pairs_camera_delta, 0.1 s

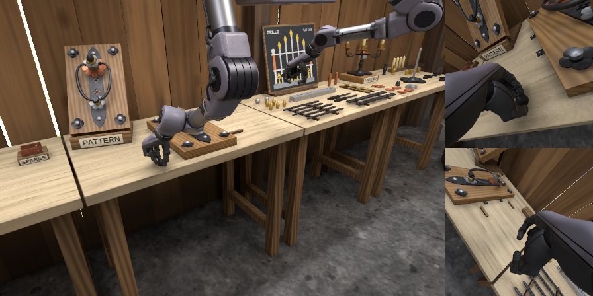R 313 -279 1242, 2 90 43, -84 -22 50, 14, tips 16 26 108, 23 66 110, 5 43 74, -11 40 66, -27 38 59. L -224 48 1044, 1 89 45, 74 30 -60, 24, tips 15 -27 124, 22 -66 125, 5 -65 126, -11 -40 66, -27 -38 60. Base. Camera 1323, -3 -90 -43

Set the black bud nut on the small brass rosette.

R: thumb thumb_x=+0 thumb_y=+0 thumb_z=+0 index index_x=+0 index_y=+0 index_z=+0 middle middle_x=+0 middle_y=+0 middle_z=+0 ring ring_x=+0 ring_y=+0 ring_z=+0 | L: position x=+0 y=+0 z=+0 grip=-16 thumb thumb_x=+0 thumb_y=-6 thumb_z=-1 index index_x=+0 index_y=+3 index_z=-1 middle middle_x=+0 middle_y=+3 middle_z=+0 ring ring_x=+0 ring_y=+0 ring_z=+0 little little_x=+0 little_y=+0 little_z=-1 | base forward=+0 left=+0 turn_left=+0.0
